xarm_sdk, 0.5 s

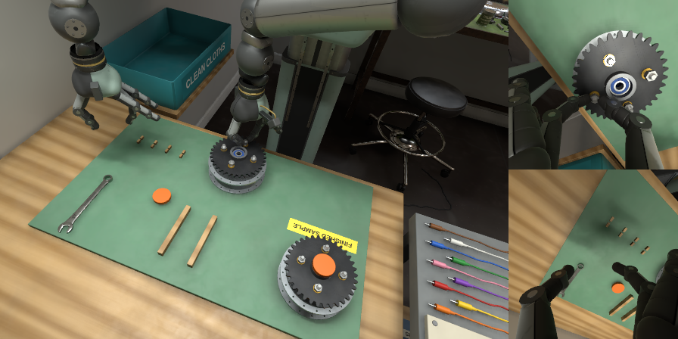R 466 -391 145, -1 0 -100, -64 77 0, 58, tips 0 -39 145, 23 103 129, 0 37 146, -23 101 131. L 340 -91 101, 0 0 -100, 83 -56 0, 8, tips 0 16 144, 23 -95 135, 0 -10 145, -23 -93 137. Base. Camera 869 66 626, -64 -15 -76, -34 94 10
right.set_servo_cartesian([465.8, -390.7, 144.7, 179.7, -0.2, -140.1])
right.set_gripper_position(391)
right.move_thumb(0.0, -38.8, 145.1)
right.move_index(23.0, 102.8, 128.9)
right.move_middle(0.0, 36.8, 146.4)
right.move_ring(-23.0, 101.0, 130.7)
left.set_servo_cartesian([340.5, -90.9, 100.5, -179.8, 0.2, 56.2])
left.set_gripper_position(57)
left.move_thumb(0.0, 16.1, 144.0)
left.move_index(23.0, -95.2, 135.4)
left.move_middle(0.0, -10.0, 144.7)
left.move_ring(-23.0, -93.1, 137.1)
base.move(0.0, 0.0, 0.0)

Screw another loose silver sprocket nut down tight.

right.set_servo_cartesian([465.8, -390.6, 144.7, 179.7, -0.2, -140.1])
right.set_gripper_position(392)
right.move_thumb(0.0, -38.4, 145.1)
right.move_index(23.0, 102.9, 128.6)
right.move_middle(0.0, 37.2, 146.4)
right.move_ring(-23.0, 102.7, 129.1)
left.set_servo_cartesian([342.3, -89.4, 100.5, -179.9, 0.3, -9.1])
left.set_gripper_position(0)
left.move_thumb(0.0, 8.1, 141.4)
left.move_index(23.0, -85.9, 141.7)
left.move_middle(0.0, -0.3, 140.8)
left.move_ring(-23.0, -89.1, 139.7)
